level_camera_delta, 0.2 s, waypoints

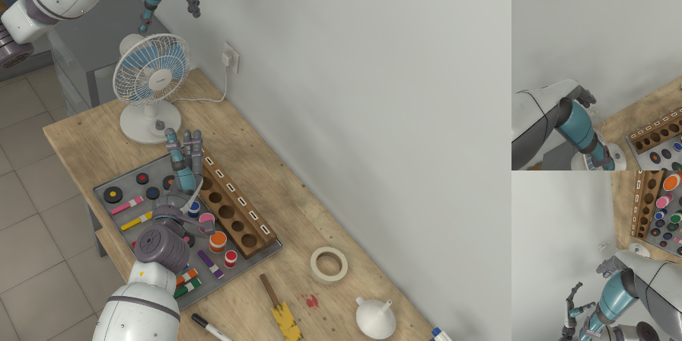R -58 851 725, -16 -61 78, 28 73 63, 119, tips 21 -14 152, 34 130 154, 9 130 155. L -116 788 1044, 0 100 0, -80 0 -60, 119, tips 21 14 152, 30 -130 154, 6 -130 154. Base. Camera 1371, 9 79 60, 99 -12 0

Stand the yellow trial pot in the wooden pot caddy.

R548508496519512560500t500500500i500500500 L500502501500500500500 B500500500
